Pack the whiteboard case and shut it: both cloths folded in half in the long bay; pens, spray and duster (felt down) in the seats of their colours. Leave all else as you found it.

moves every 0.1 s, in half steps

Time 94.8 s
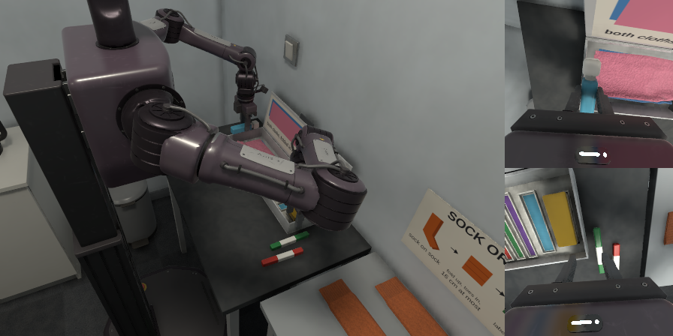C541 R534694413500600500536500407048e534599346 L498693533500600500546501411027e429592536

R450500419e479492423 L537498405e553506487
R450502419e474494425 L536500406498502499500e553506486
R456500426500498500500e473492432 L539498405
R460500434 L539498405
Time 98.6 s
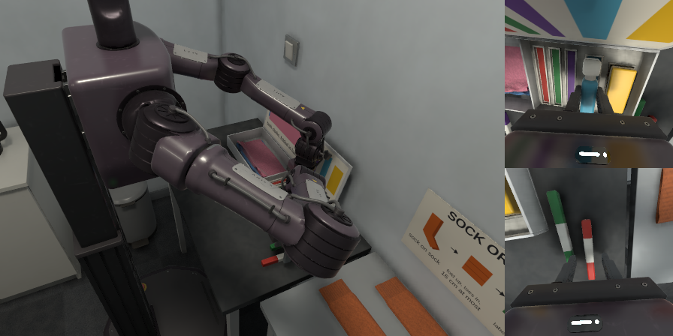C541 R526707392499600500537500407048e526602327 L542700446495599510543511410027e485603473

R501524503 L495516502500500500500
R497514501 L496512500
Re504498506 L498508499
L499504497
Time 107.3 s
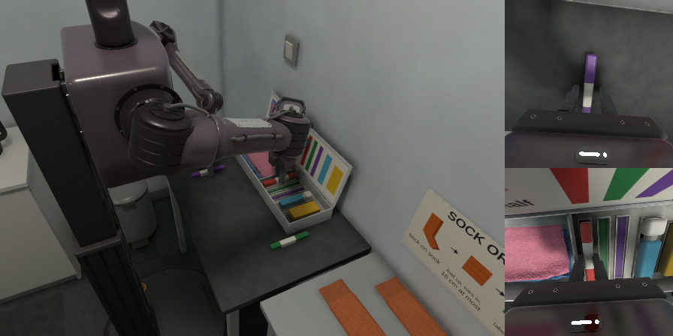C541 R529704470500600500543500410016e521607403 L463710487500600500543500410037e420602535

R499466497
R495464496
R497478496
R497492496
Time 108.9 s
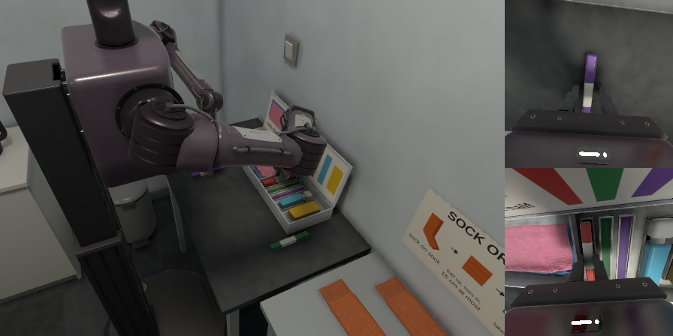C541 R529704471492598517542518411016e527609390 L462710487500600500543500410037e420602535

R501504494
R503502490498500499500
R502502492493500497500
R500506496486500493500
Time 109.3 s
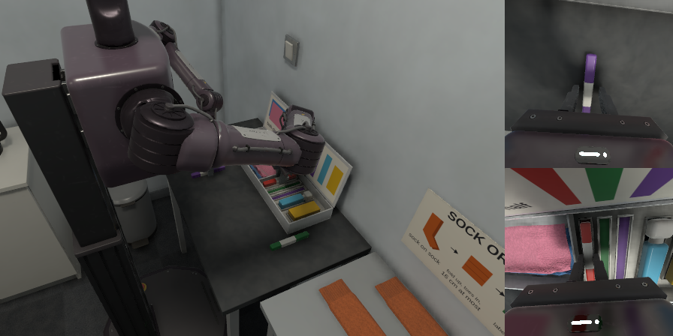C541 R529704470494599513543515411016e527609391 L462710486500600500543500410037e420602535

R499512497478502490500
R497514501477502489500
R498514499486500493500
hold
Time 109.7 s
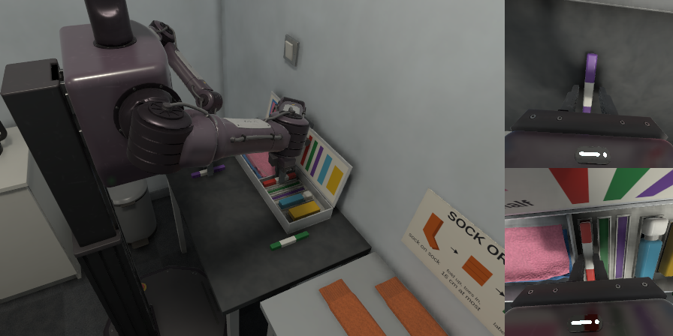C541 R529705470500600500543500410016e521607403 L462710487500600500543500410037e420602535

hold
R497494496
R497478496
R499466497
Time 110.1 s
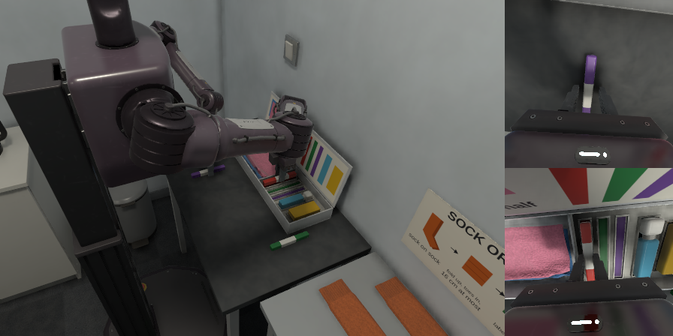C541 R529702470500600500543500410016e522607402 L463710487500600500543500410037e420602535

R497466496e508478502
R497478496
hold
R499498497
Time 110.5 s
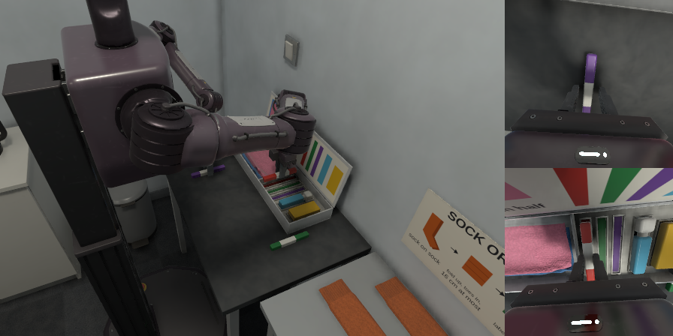C541 R529698470500600500543500410016e523604401 L462710487500600500543500410037e420602535

hold
R497500496502500501500
R497504496509500504500
R499510497516500508500
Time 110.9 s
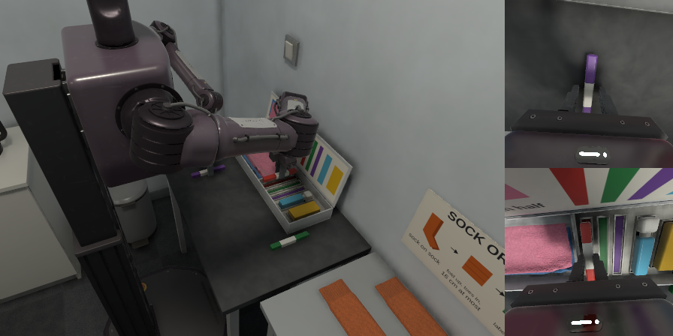C541 R529699470498600505543505410016e524604399 L462710487500600500543500410037e420602535

R501512498522500510500
R501510498522500510500
R501512498513500506500
R499514497
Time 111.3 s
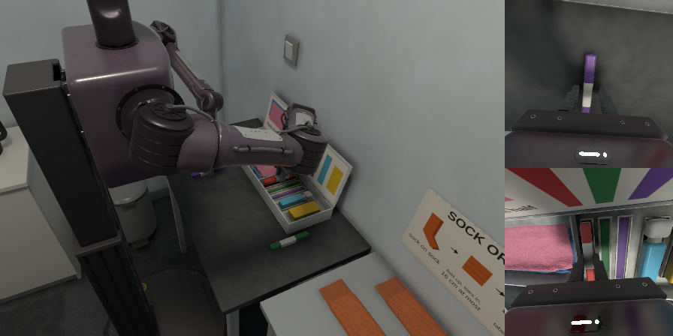C541 R529702470492598516542518411016e528608390 L463710486500600500543500410037e420602535

R498512499
R497508496
R499506493
R502504492
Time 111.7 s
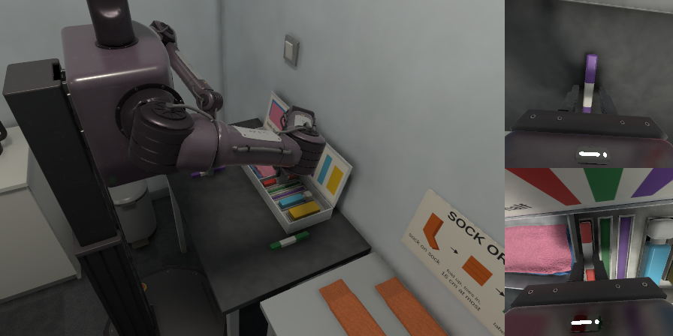C541 R529704470492598516542518411016e527609390 L462710487500600500543500410037e420602535

R501502494493500497500
R500506496486500493500
R498510499478500490500
R497512501477500489500
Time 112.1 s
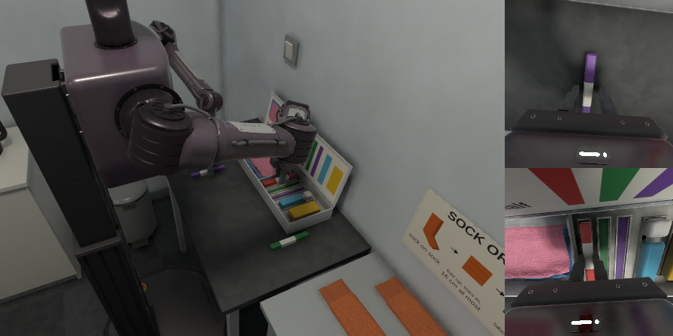C541 R529705470498600503543504410016e523608398 L462710486500600500543500410037e420602535

R497512501486500493500
hold
R499510497
hold
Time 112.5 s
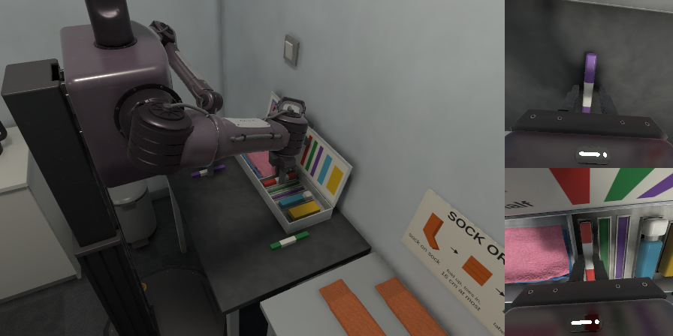C541 R529705470500600499543499410016e520607404 L462710486500600500543500410037e421602535

R499508497
R497494496
R497478496
R497464496
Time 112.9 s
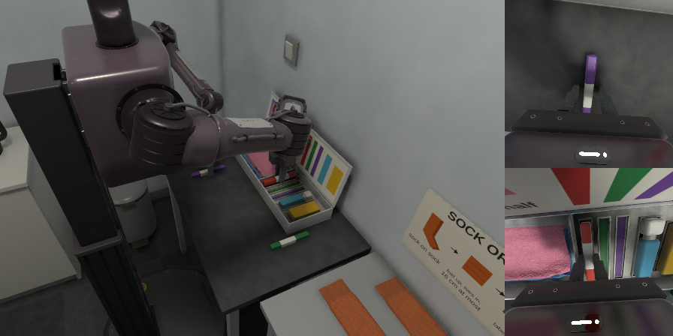C541 R529702471500600500543500410016e521607402 L463710487500600500543500410037e420602535

R497464496
R498478495
R497492496
hold
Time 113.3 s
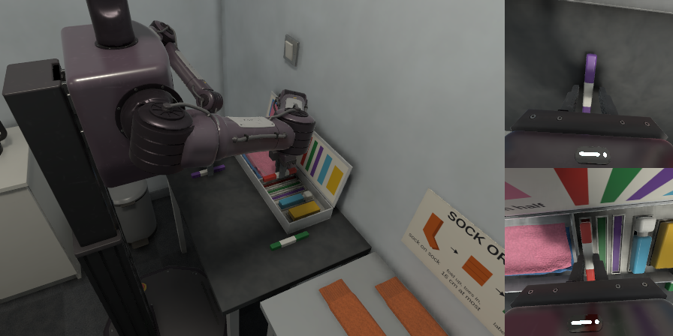C541 R529698470500600500543500410016e523605401 L462710487500600500543500410037e420602535

hold
hold
R497504496510500503500
R497510496521500508500
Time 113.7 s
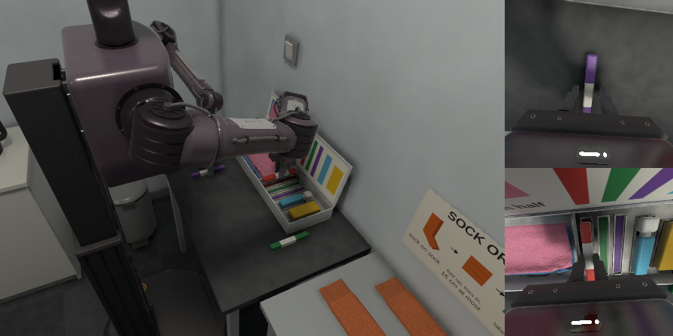C541 R528699470498600504543505410016e524605399 L462710487500600500543500410037e420602535

R499512497523502511500e522512449
R499510497520500510500
R497512496513500504500
R496514498
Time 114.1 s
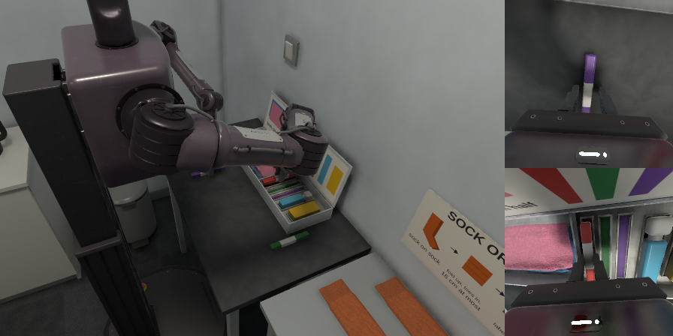C541 R528702470492598517542519411016e528608389 L463710486500600500543500410037e420602535

R498512499
R499508497
R501504494
R503502490
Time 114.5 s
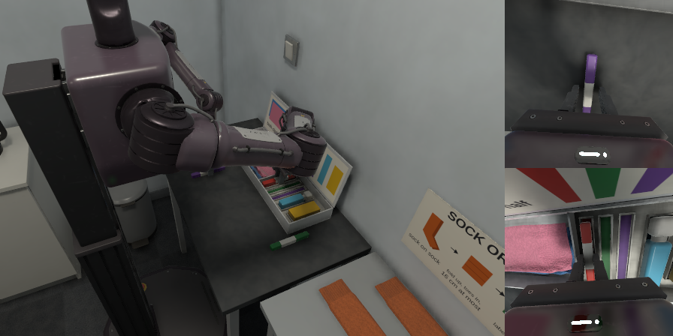C541 R528704470493598517542518411016e527609389 L462710487500600500543500410037e420602535

R502504492493500497500
R499506497486500493500
R497508501478500490500
R496512503477500489500
